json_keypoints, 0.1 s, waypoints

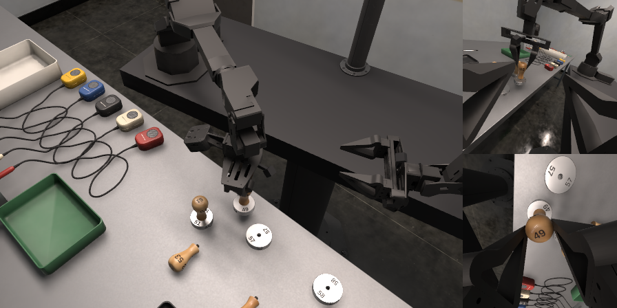R 393 -34 106, -1 0 -100, 96 27 -1, 33. L 284 130 177, 35 -94 1, -94 -35 1, 66. Camera 796 194 756, -54 -35 -76, -53 85 -1
{"right": {"points": [393.9, -33.4, 226.4, 367.6, -41.1, 106.6, 418.8, -26.9, 106.2]}, "left": {"points": [241.7, 242.0, 176.3, 243.4, 114.6, 177.4, 323.6, 144.4, 176.7]}}

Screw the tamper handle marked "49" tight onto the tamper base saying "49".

{"right": {"points": [393.2, -38.9, 245.4, 377.4, -54.6, 125.5, 407.5, -23.4, 125.3]}, "left": {"points": [242.1, 241.4, 175.9, 243.7, 114.0, 176.6, 323.9, 143.8, 176.0]}}
